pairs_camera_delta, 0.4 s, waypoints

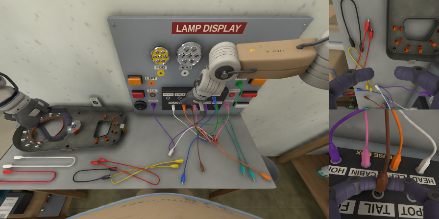R 125 -29 600, -6 22 97, -99 10 -8, 8, tips 0 -16 130, 0 8 129. L -350 75 453, 30 58 76, -12 -77 63, 26, tips 0 22 130, 0 -21 130. Base. Head 0 50. Camera 1468, 0 -63 -77

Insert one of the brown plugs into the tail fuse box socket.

R: position x=-1 y=-7 z=+6 rotation rx=+0.0 ry=-0.6 rz=-0.3 grip=-7 thumb thumb_x=+0 thumb_y=+20 thumb_z=-14 index index_x=+0 index_y=-26 index_z=-20 | L: position x=+0 y=+0 z=+0 grip=-1 thumb thumb_x=+0 thumb_y=+0 thumb_z=+0 index index_x=+0 index_y=+0 index_z=+0 | base forward=+0 left=+0 turn_left=+0.0
